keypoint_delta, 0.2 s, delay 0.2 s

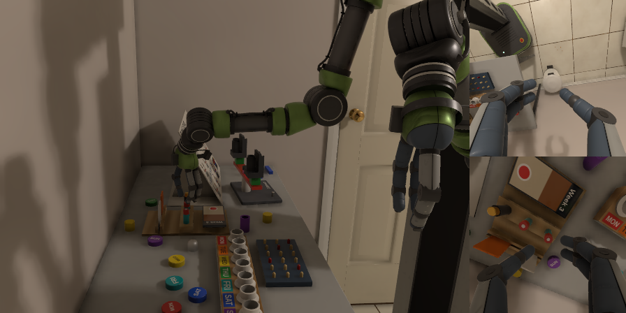R -135 461 1154, 0 100 0, 64 0 -77, 40, tips 0 -29 145, 12 28 147, -12 27 147. L 236 212 500, 0 100 0, -17 0 -98, 36, tips 0 27 146, 12 -26 147, -12 -26 147. Base. Camera 578, 1 28 96, 100 -2 0

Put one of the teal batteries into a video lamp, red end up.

R498530502513500485489499514t500509498i500492498m500492498 L500500500500500505499500496t500499500i500500500m500500500 B500500500
